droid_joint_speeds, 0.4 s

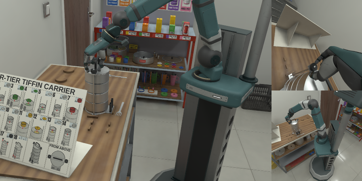R joints 38 13 108 21 -8, 501 -335 1147, -4 -9 -100, 85 -52 1, 19, tips 15 23 124, 15 71 126, 6 43 74. Torso joints 701. Base. Camera 1325 459 1620, -74 -51 -45, -59 80 6

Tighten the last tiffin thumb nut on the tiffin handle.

[-0.11, -0.16, 0.44, -0.76, -1.54, 0.87, 0.000, 0.010, 0.000, 0.000, -0.014, 0.000, 0.000, 0.000, 0.000, 0.000, 0.000, 0.000, 0.000]
